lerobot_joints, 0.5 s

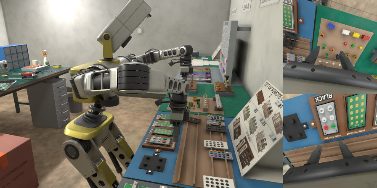R joints 108 31 -114 112 -80 72 -108, 386 -97 861, -1 0 -100, -8 100 0, 56. L joints 87 86 -73 117 96 -103 37, 341 385 945, 0 0 -100, -8 100 0, 63. Torso joints 329. Base. Camera 518 -908 1300, -32 90 -30, 94 33 -1
{"right_j1.pos": 108.1, "right_j2.pos": 30.9, "right_j3.pos": -113.5, "right_j4.pos": 112.0, "right_j5.pos": -79.9, "right_j6.pos": 71.6, "right_j7.pos": -108.1, "right_grip.pos": 51, "left_j1.pos": 87.3, "left_j2.pos": 85.6, "left_j3.pos": -73.0, "left_j4.pos": 116.9, "left_j5.pos": 96.4, "left_j6.pos": -102.8, "left_j7.pos": 36.9, "left_grip.pos": 58, "t1.pos": 329.1, "forward.pos": 0.0, "left.pos": 0.0, "turn_left.pos": 0.0}

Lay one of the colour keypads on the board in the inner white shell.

{"right_j1.pos": 102.5, "right_j2.pos": 22.9, "right_j3.pos": -113.0, "right_j4.pos": 81.1, "right_j5.pos": -75.5, "right_j6.pos": 74.4, "right_j7.pos": -131.1, "right_grip.pos": 51, "left_j1.pos": 87.4, "left_j2.pos": 85.5, "left_j3.pos": -72.9, "left_j4.pos": 116.9, "left_j5.pos": 96.5, "left_j6.pos": -102.9, "left_j7.pos": 36.9, "left_grip.pos": 57, "t1.pos": 328.2, "forward.pos": 0.1, "left.pos": 0.0, "turn_left.pos": 0.0}
